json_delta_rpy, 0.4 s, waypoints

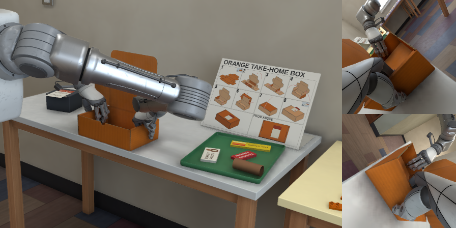R 663 -135 790, 49 6 -87, -4 100 5, 4, tips 17 42 134, 25 62 136, 6 63 135, -11 63 131. L 656 117 790, 20 -6 -98, 7 100 -5, 4, tips 17 -40 134, 25 -60 136, 6 -60 135, -11 -59 132. Base. Camera -625 -1091 1394, 79 53 -31, 57 -82 4

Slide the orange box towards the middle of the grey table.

{"right": {"position": {"x": 1.3, "y": -0.3, "z": 1.0}, "rotation": {"roll": 0.0, "pitch": 0.0, "yaw": -0.2}, "grip": 0.00, "thumb": {"thumb_x": 0.0, "thumb_y": 18.0, "thumb_z": -7.0}, "index": {"index_x": -1.7, "index_y": -11.2, "index_z": -4.0}, "middle": {"middle_x": -0.7, "middle_y": -5.0, "middle_z": -2.6}, "ring": {"ring_x": 0.0, "ring_y": -4.0, "ring_z": -1.0}}, "left": {"position": {"x": 1.8, "y": 0.9, "z": 0.9}, "rotation": {"roll": 0.1, "pitch": -0.2, "yaw": 0.0}, "grip": 0.00, "thumb": {"thumb_x": 2.0, "thumb_y": -19.1, "thumb_z": -7.0}, "index": {"index_x": -2.7, "index_y": 11.4, "index_z": -4.1}, "middle": {"middle_x": -0.3, "middle_y": 4.2, "middle_z": -2.0}, "ring": {"ring_x": -0.6, "ring_y": 4.3, "ring_z": -1.7}}, "base": {"forward": 0.0, "left": 0.1, "turn_left": 0.0}}
